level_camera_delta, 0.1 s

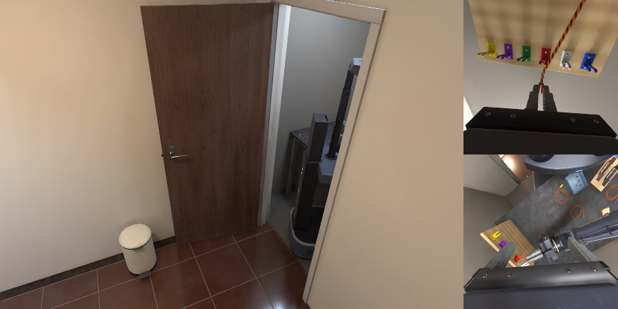R 1172 898 1598, 0 100 0, 10 0 99, 110. L 1319 1069 1517, 24 -13 -96, 97 0 24, 8. Base. Camera 2210, 0 56 83, 100 -1 0

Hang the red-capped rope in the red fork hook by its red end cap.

R500500500500500500500 L497511491500500500492 B500500500
